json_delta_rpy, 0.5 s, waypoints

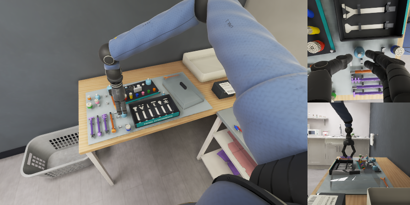R 751 -82 80, 0 0 -100, -98 17 0, 30, tips 0 -27 177, 15 26 178, -15 26 178. Camera 132 -35 757, 63 -26 -73, -38 -93 0

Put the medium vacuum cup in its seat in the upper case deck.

{"arm": {"position": {"x": -0.5, "y": -0.8, "z": -41.4}, "rotation": {"roll": 0.1, "pitch": 0.2, "yaw": 0.0}, "grip": 0.26, "thumb": {"thumb_x": 0.0, "thumb_y": -4.5, "thumb_z": 0.0}, "index": {"index_x": 0.0, "index_y": 4.5, "index_z": 0.0}, "middle": {"middle_x": 0.0, "middle_y": 4.5, "middle_z": 0.0}}}
